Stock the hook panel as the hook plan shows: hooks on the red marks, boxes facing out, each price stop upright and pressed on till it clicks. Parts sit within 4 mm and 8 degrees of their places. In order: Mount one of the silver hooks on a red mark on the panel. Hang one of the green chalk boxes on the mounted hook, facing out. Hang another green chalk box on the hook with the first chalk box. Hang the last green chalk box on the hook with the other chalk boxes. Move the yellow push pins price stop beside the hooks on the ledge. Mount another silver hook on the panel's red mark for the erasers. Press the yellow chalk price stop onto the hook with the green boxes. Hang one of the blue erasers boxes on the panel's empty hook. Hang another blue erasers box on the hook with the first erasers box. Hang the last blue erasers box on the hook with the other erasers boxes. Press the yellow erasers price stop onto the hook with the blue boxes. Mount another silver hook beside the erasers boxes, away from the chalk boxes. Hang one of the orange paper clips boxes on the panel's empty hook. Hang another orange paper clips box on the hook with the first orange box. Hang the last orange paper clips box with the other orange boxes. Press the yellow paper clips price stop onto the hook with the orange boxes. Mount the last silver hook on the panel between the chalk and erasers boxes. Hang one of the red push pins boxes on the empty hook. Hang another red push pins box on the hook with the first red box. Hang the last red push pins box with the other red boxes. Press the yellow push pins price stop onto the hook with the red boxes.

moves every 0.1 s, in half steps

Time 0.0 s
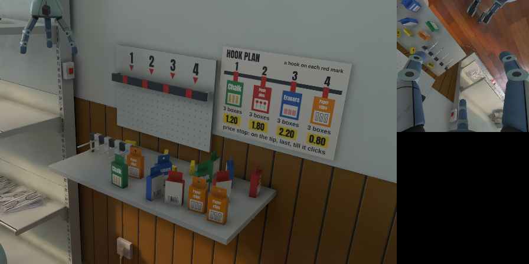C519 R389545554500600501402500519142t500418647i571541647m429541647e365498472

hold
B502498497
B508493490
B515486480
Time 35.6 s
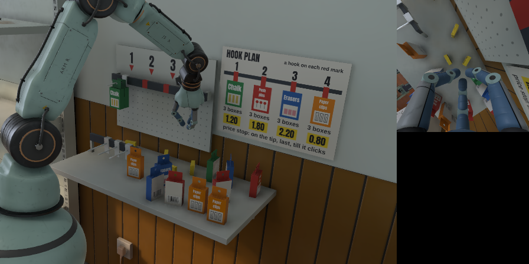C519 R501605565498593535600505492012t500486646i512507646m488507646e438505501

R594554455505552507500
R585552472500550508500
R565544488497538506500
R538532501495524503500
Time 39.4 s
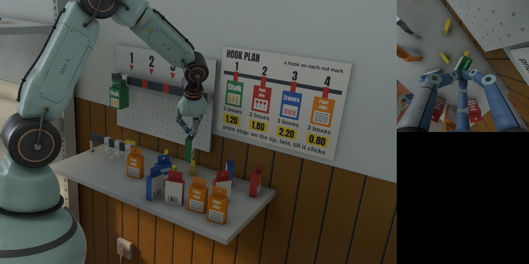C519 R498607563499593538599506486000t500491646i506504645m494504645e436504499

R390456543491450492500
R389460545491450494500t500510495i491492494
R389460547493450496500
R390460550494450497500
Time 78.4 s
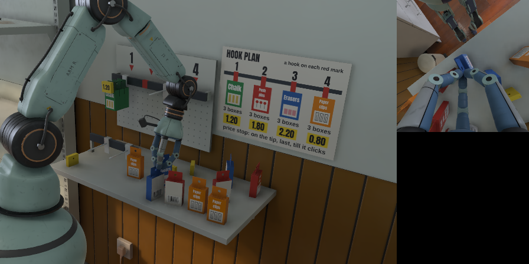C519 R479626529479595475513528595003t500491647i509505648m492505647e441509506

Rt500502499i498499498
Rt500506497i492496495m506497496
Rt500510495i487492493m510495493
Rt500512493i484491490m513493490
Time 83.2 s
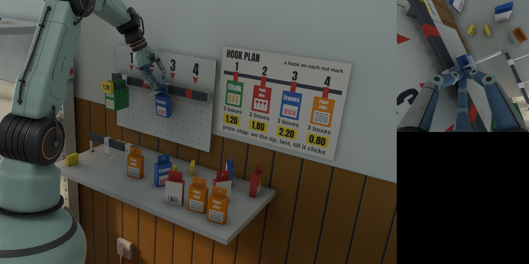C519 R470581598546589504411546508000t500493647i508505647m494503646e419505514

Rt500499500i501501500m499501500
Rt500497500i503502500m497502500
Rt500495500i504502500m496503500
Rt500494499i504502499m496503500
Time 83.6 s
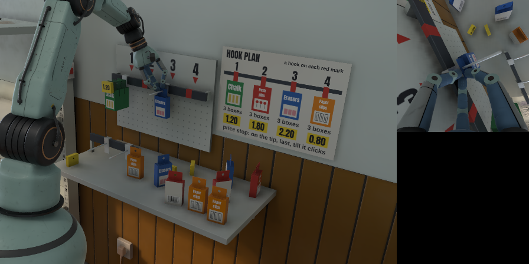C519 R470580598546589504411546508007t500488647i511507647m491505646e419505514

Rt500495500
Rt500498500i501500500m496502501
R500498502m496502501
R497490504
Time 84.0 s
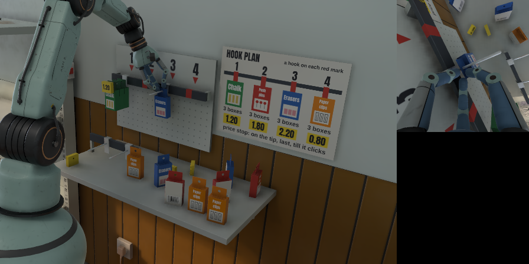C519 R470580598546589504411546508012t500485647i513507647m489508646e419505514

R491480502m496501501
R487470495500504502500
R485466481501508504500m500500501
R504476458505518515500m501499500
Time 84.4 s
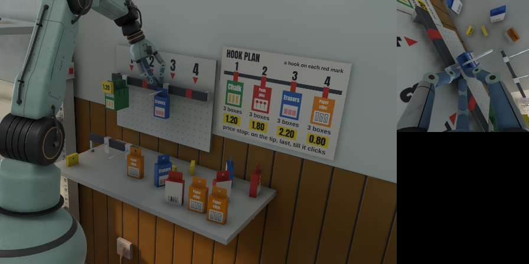C519 R468574595544590503411543512014t500485647i513507647m486508647e418504511

R526496440508528524500
R540516432506534530500
R539532434504538531500m501500500
R535548438500538529500
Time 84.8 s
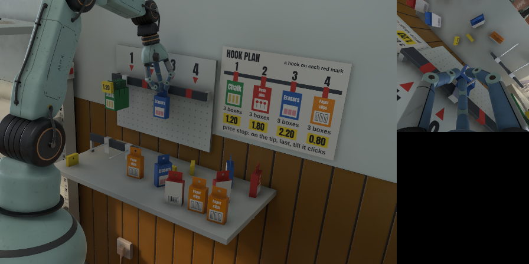C519 R475578581524597499410522537013t500485647i513507647m487507647e422502505

R530560443499536528500
R529566447497536528500
R527570446493536527500
R524574450491534527500
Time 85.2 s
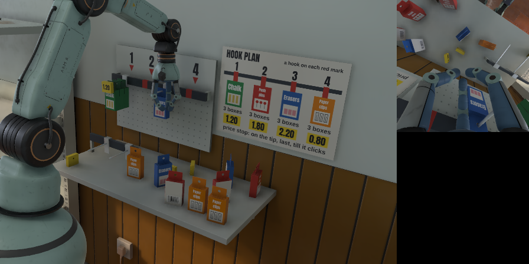C519 R480593569502600492420506560013t500485647i513507647m487507647e428504507

R522576449489534524500
R520578449487534524500
R519576453487532524500
R516568458488528520500
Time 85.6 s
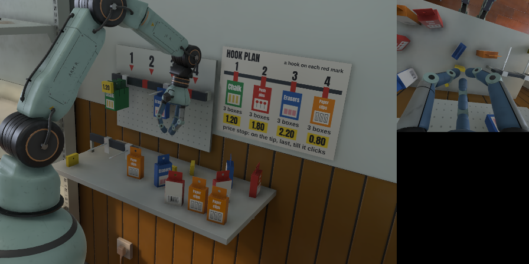C519 R484610558481597485437499577013t500485647i513507647m487507647e439510512

R513560464489522516500
R507542477492514511500
R503526486495508505500
R501512494
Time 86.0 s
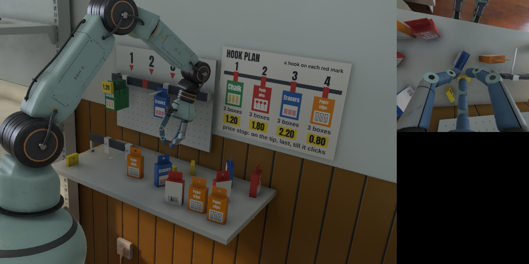C519 R485618554473595483445499583013t500485647i513507647m487507647e446515514

hold
hold
hold
R496512499t500498500i502501500m498501500
R494524497498502500500
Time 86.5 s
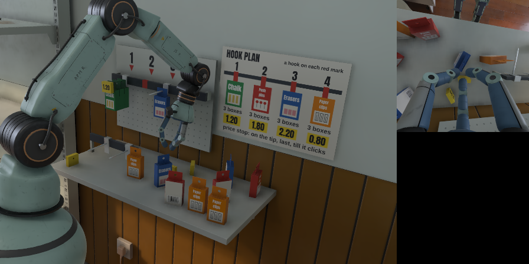C519 R485620553473595483445500583015t500484647i513507647m487508647e446516515

R493530496
R493532495
R493526495
R494518497
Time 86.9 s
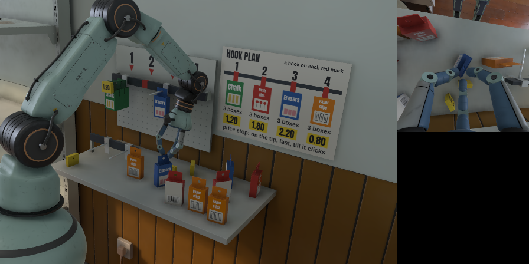C519 R483626552473595482445500584017t500483647i514508647m486508647e447517516

R496508499
hold
hold
Rt500505500i495498500m505497500
hold
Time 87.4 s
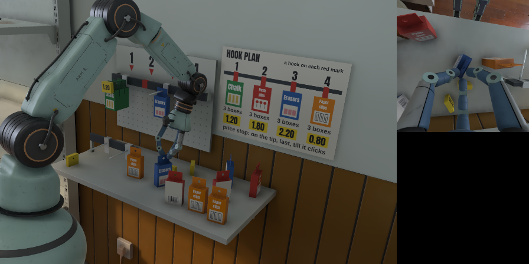C519 R483627552473595482445500584013t500486647i513507647m487507647e448517516

Rt500505500i495497500m505497500
Rt500505500i495497500m505497500
Rt500505500i495497500m505497500
Rt500501500i495497500m505497500
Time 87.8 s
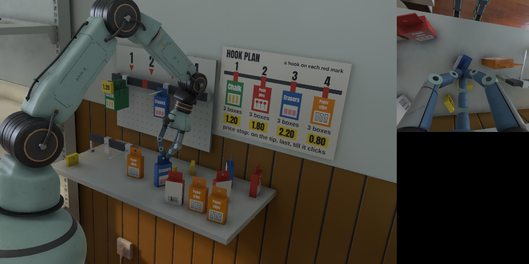C519 R483627552473595482445500584003t500490648i508505648m492505648e448517516

Rt500503498i496497497m504497497
Rt500508496i492494494m509494494
Rt500512493i488492490m513492490
hold
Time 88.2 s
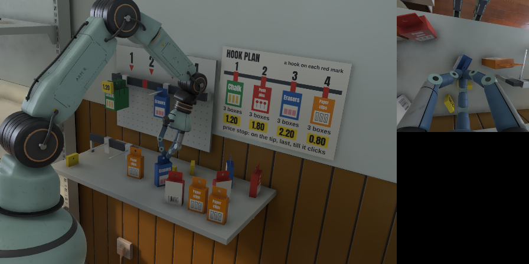C519 R483627552473595482445500584000t500491646i506504646m494504646e448517516

R500498500t500512494i488492492m513492492
R502486502500502498500m512492492
R499470504500506498500
R492448511503520496500m512491492
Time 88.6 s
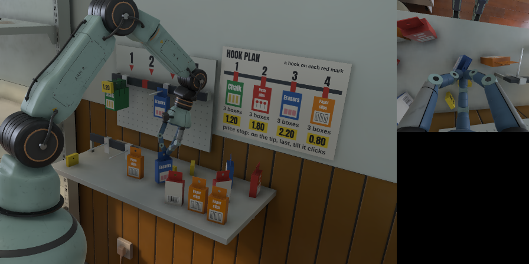C519 R483622553473595483449501586000t500492646i506504646m494504646e446516515

R482430519504536493500
R473416525504550493500
R466410530503558494500
R463408533505564497500
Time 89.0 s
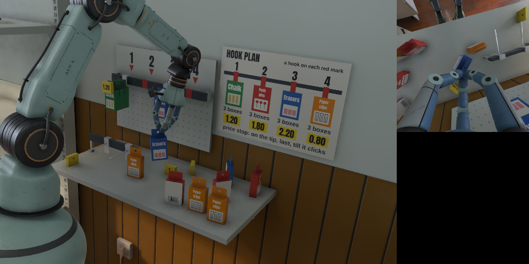C519 R477604559475597496485500599000t500492646i506504646m494504646e437508508

R463412533504564501500
R462414537503566505500
R463420542503566507500
R467436544502558509500
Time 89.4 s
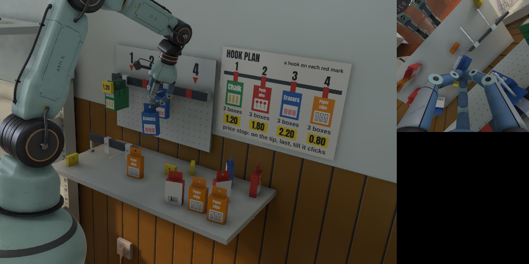C519 R469586568474596512533497594000t500492646i506504646m494504646e428502501

R473454546502550511500i489491492m511490492
R484476538500534508500
R495490527499520506500
R497498514
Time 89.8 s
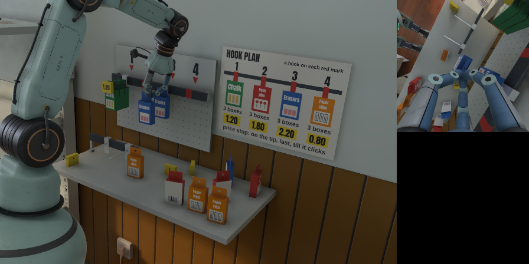C519 R465581576472595517553500585000t500491647i506504646m494504646e427502501

hold
hold
hold
R504500501502500502500
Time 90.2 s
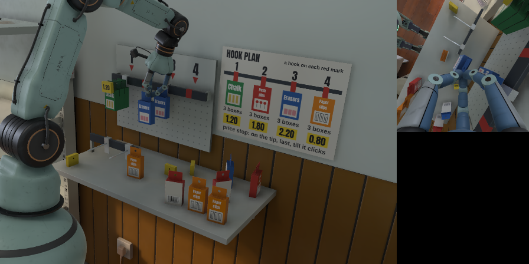C519 R465581576472594517553500585000t500491647i506504646m494504646e427502501

R505498505503500505500
R508498512503500505500
R513500517i490490493m511490492
R516500523
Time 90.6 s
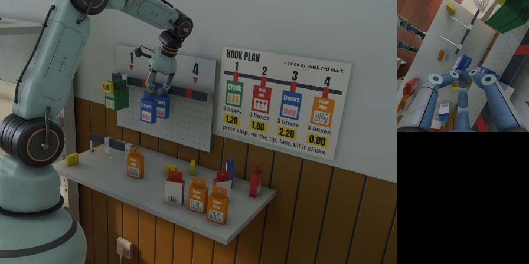C519 R468581578470593519553500585000t500491647i506504646m494504646e430503503

R519500530
R525498540
R530500545
R523500537
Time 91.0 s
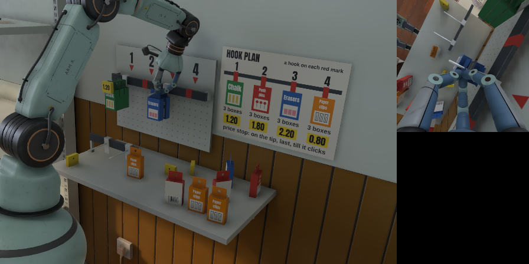C519 R473581587470593519553500585000t500491647i506504646m494504646e435508510

R516500523
R506500509
hold
hold
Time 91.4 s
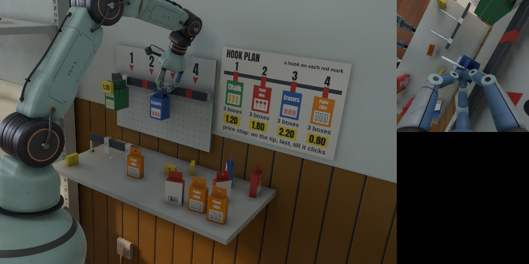C519 R474581589470593519553500585000t500491647i506503646m494504646e437510512

hold
Rt500510494i492492494m508492494
Rt500504498i497497498m503497498
Rt500499500i501500500m499500500
Rt500497500i503502500m497502500
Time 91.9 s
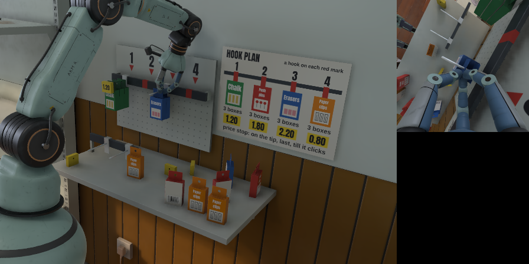C519 R474581589470593519553500585001t500490647i507504647m493504647e437510512

Rt500496500i504502500m496502500
Rt500495500i506503500m494503500
Rt500497500i504502500
Rt500499499m497501500
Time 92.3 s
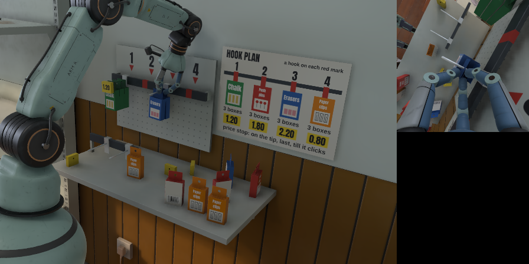C519 R474581589470593519553500585012t500485647i512507646m488507646e437510512

R502498500
R504490499t500501500
R507480495
R513468484498504500500
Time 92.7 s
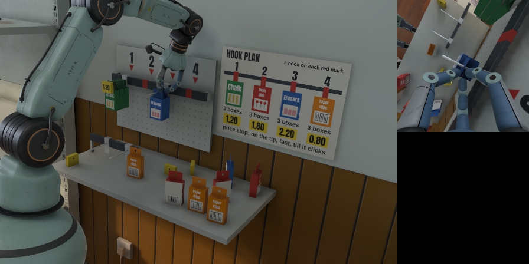C519 R475579589470593519553500585013t500485647i512507646m487507646e437510512

R520466473496512499500
R537490456492534498500
R555520439488558500500
R566542432486572499500
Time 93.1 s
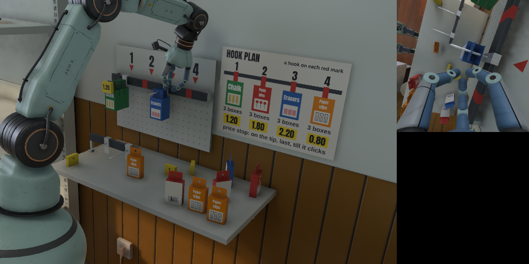C519 R483577580475595521572504569013t500486647i512507646m487507646e437507507

R570550432488576500500
R570554436489576502500
R571558441491578504500
R574560447493578507500
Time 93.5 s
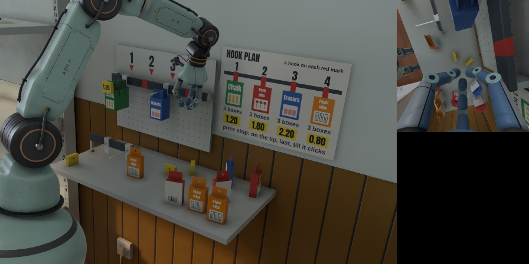C519 R498588566486596525598510518013t500486647i512507646m487507646e439506502

R579560452495578507500
R581560459496578507500
R581562461498580510500
R583564463500580512500
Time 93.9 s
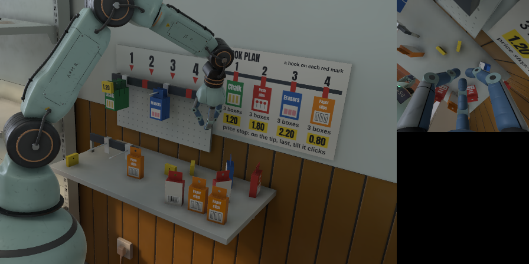C519 R516601556494596528590517460013t500486647i512507646m487507646e448510502

R582564467502578513500
R574558474504568513500
R562552477504558511500
R543540486505542507500
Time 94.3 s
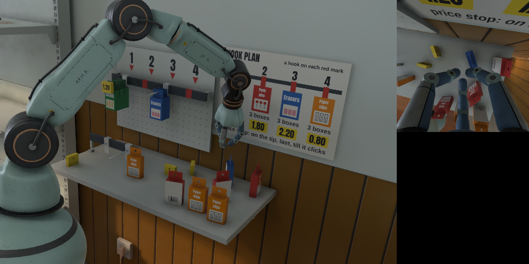C519 R532614550499595532556527421013t500486647i512507646m487507646e459518502

R524526494504524503500
R511514498
hold
hold
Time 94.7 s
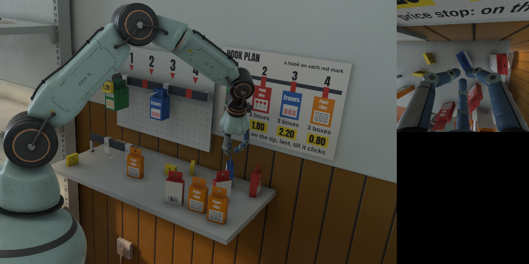C519 R536618549501594533547529416013t500486647i512507646m487507646e462520502

R500500500500500500500
R500502500t500498500i502501500m499501500
R500510502
R499520504500500498500
R498528508m499501500
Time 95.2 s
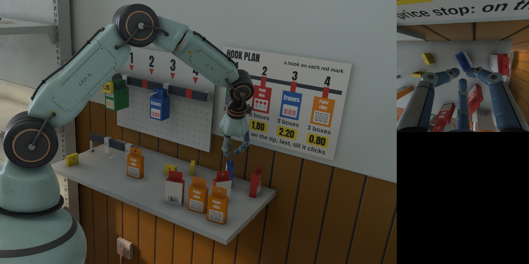C519 R536620550502594533547529416016t500484647i514508646m486508646e463521502

R500532510
R500528510
R501518506
R499510504
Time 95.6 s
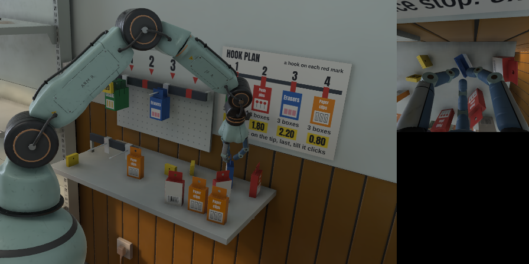C519 R536626551502594533547529416017t500484647i514508646m486508646e464523504

hold
R500500500
hold
Rt500505500i496498500m504498500
hold
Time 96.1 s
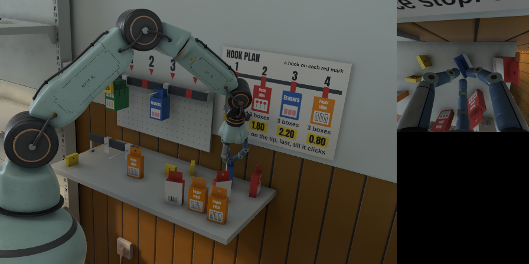C519 R536626552502594533547529416013t500486647i513507647m487508647e465523504

Rt500505500i496498500m504498500
Rt500505500i496498500m504497500
Rt500505500i496498500m504497500
Rt500505500i496497500m505497500
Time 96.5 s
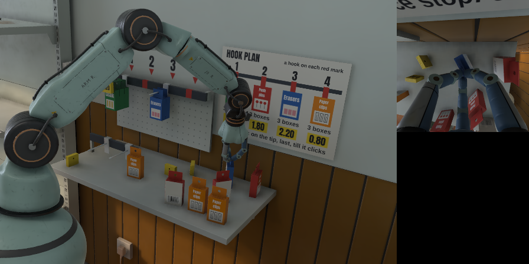C519 R536626552502594533547529416003t500492647i509506647m491505647e464523504

Rt500500499i500500499m505497500
Rt500503498i496498498m503499498
Rt500507496i491495495m508496495
Rt500512494i486492492m512494491
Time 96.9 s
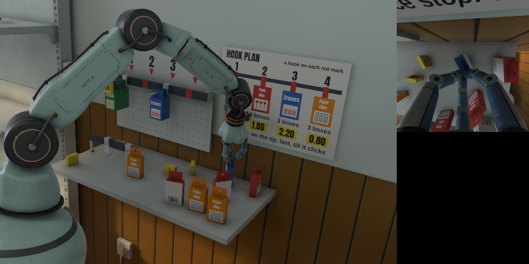C519 R536626552502594533547529416000t500493646i508505647m493503647e465523504

R500498500t500512494i486491491m513493491
R496486499498496498500
R488472498497486493500
R469460500495462485500
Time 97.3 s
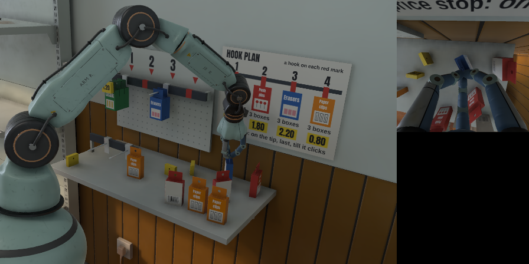C519 R534622551503595532555525420000t500494646i508505646m494503646e463521503

R450452504490436478500
R435450508485418473500
R431454511483408470500
R428456514481402470500
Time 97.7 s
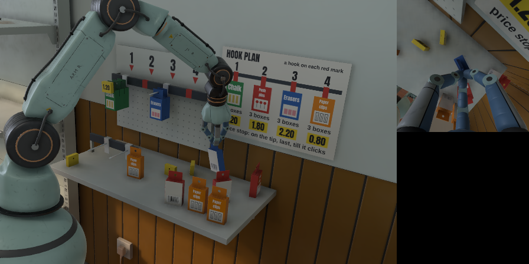C519 R520612553506597524595502467000t500494646i508505646m494503646e450512502

R428456514481400472500
R428458514480402476500
R426460514480400478500
R426460516477398481500
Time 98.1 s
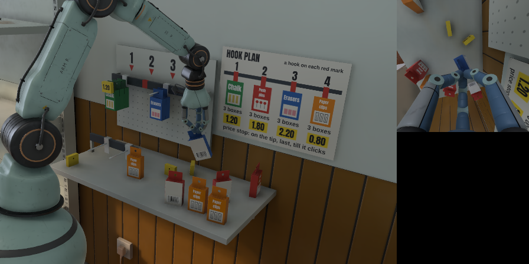C519 R504603556510598516590484541000t500494646i508505646m494503646e436504500

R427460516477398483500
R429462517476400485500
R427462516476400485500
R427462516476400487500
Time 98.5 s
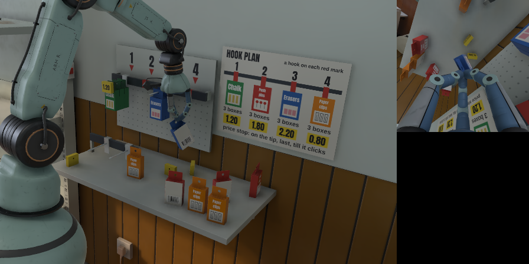C519 R488595559515599507534489594000t500494646i508505646m494503646e425500497

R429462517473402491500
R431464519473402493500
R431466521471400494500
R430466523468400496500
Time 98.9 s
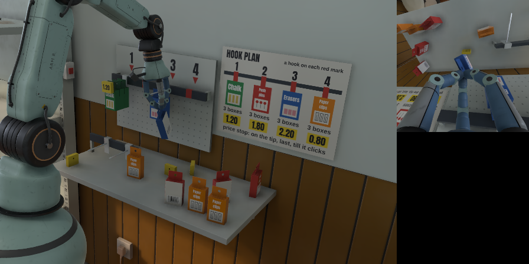C519 R473587563519598498461510591000t500494646i508505646m494503646e419498494

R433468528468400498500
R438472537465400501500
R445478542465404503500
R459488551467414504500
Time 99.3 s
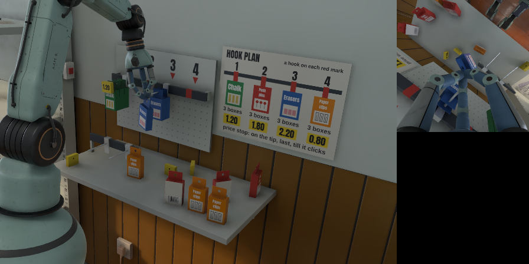C519 R461581571525596489411527537000t500494646i508505646m494503646e417499498

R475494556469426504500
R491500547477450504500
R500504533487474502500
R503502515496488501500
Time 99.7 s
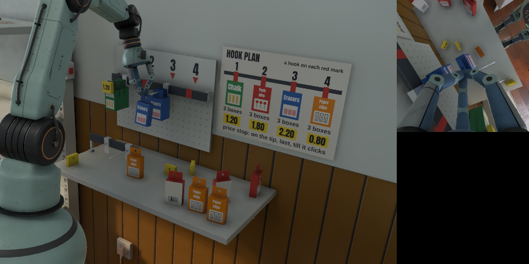C519 R459581580527595483404528503000t500494646i508505646m494503646e418503508

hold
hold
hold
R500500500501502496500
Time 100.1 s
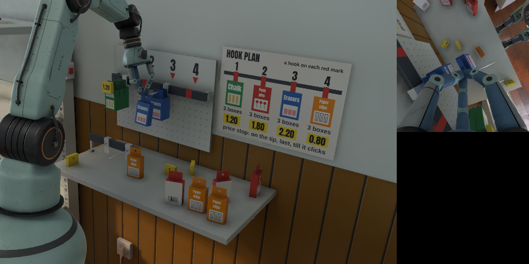C519 R459581580528595483404528502000t500494646i508505646m494503646e419503509

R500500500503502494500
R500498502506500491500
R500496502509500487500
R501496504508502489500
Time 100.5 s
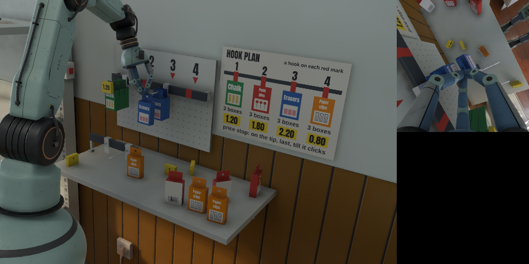C519 R459581580534593487406535504000t500494646i508505646m494504646e417502507

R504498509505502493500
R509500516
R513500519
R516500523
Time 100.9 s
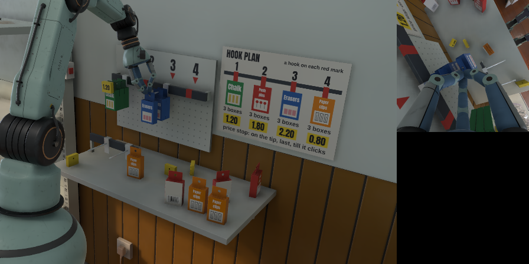C519 R461580584536593488407537505000t500494646i508505646m494504646e418503508

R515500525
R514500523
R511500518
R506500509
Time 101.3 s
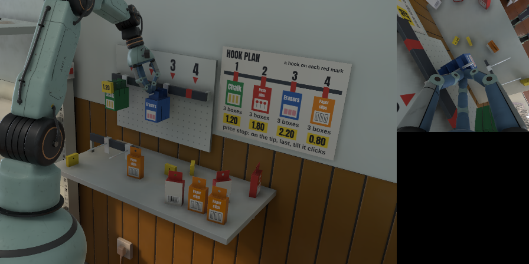C519 R464581588536593488407537505000t500494646i508505646m494503646e419505513

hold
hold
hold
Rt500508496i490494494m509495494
